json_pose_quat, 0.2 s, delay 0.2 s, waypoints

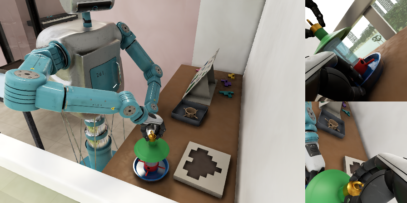R 494 -178 197, 0 0 -100, 56 83 0, 24, tips 14 28 124, 23 67 125, 6 66 124. L 452 -112 22, 28 -41 -87, -49 71 -50, 0, tips 15 -41 124, 23 -55 125, 4 -57 125. Base. Camera 767 -711 757, -38 74 -55, 88 47 3
{"right": {"position": [0.494, -0.178, 0.197], "rotation": [0.001, 0.294, 0.956, -0.002], "gripper": 0.024, "thumb": [0.014, 0.028, 0.124], "index": [0.023, 0.067, 0.125], "middle": [0.006, 0.066, 0.124]}, "left": {"position": [0.452, -0.112, 0.022], "rotation": [0.076, -0.287, 0.923, -0.246], "gripper": 0.000, "thumb": [0.015, -0.041, 0.124], "index": [0.023, -0.055, 0.125], "middle": [0.004, -0.057, 0.125]}, "base": [0.000, 0.000, 0.000]}

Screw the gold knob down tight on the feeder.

{"right": {"position": [0.492, -0.178, 0.197], "rotation": [-0.001, 0.552, 0.834, -0.002], "gripper": 0.007, "thumb": [0.020, 0.066, 0.107], "index": [0.021, 0.047, 0.119], "middle": [0.005, 0.047, 0.116]}, "left": {"position": [0.451, -0.113, 0.022], "rotation": [0.075, -0.282, 0.924, -0.246], "gripper": 0.001, "thumb": [0.020, -0.077, 0.104], "index": [0.019, -0.029, 0.111], "middle": [0.004, -0.046, 0.120]}, "base": [0.000, 0.001, 0.000]}
